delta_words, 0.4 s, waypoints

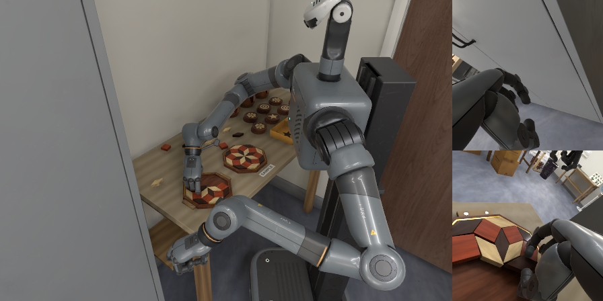R -117 847 898, 3 100 -1, -10 -1 -99, 9, tips 17 28 108, 25 62 109, 6 45 63, -13 42 57. L -108 763 510, 0 100 -1, 99 1 16, 13, tips 17 -26 108, 26 -67 109, 6 -44 74, -13 -40 67. Base. Camera 868, -1 59 80, 100 1 0

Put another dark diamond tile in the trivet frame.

R right 1 down 4 near 2 tipaway 0 close 9t501508497i499492496m500500500r500499501 L right 0 cw 1 open 1t500500500i500500500m500500500r500500499 B500500500
